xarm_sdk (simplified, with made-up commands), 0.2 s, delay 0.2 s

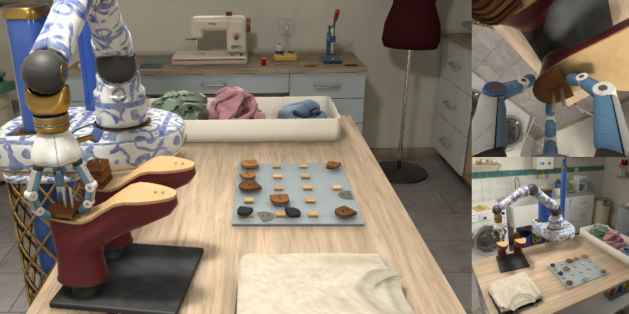R 72 -549 194, -1 0 -100, 37 -93 0, 57, tips 0 -36 146, 32 18 146, -32 18 146. Base. Camera 424 -1460 637, -3 93 -36, 100 3 -2
arm.set_servo_cartesian([72.2, -549.0, 194.3, -179.8, 0.2, 21.9])
arm.set_gripper_position(339)
arm.move_thumb(0.0, -35.6, 146.3)
arm.move_index(31.8, 18.3, 146.5)
arm.move_middle(-31.7, 18.4, 146.1)
base.move(0.0, 0.0, 0.0)

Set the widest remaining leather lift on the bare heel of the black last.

arm.set_servo_cartesian([72.2, -549.1, 194.1, -179.8, 0.2, 21.9])
arm.set_gripper_position(390)
arm.move_thumb(0.0, -40.0, 146.3)
arm.move_index(36.2, 20.7, 146.4)
arm.move_middle(-35.0, 20.7, 146.1)
